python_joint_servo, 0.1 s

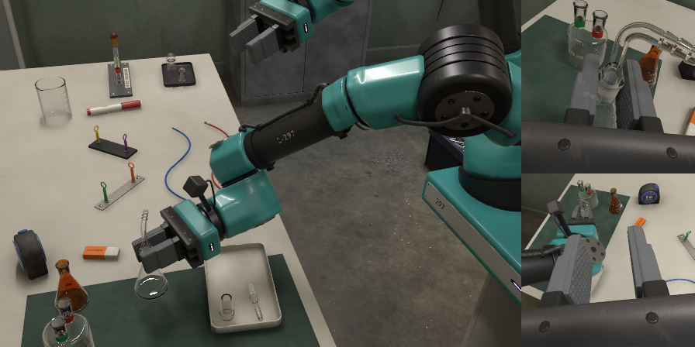R joints -17 8 119 14 -12 145, 605 -175 344, 88 35 -32, 38 -92 3, 34. L joints -24 61 79 50 -59 131, 818 8 110, 96 26 -13, 26 -97 0, 19. Camera 851 633 691, -26 -77 -58, -95 31 2
right.servo_j([-0.302, 0.146, 2.069, 0.246, -0.212, 2.532])
right.gripper.move(0.034)
left.servo_j([-0.426, 1.061, 1.374, 0.873, -1.033, 2.282])
left.gripper.move(0.019)

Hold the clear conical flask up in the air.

right.servo_j([-0.314, 0.250, 1.936, 0.173, -0.088, 2.584])
left.servo_j([-0.412, 1.005, 1.447, 0.738, -0.936, 2.348])
left.gripper.move(0.000)
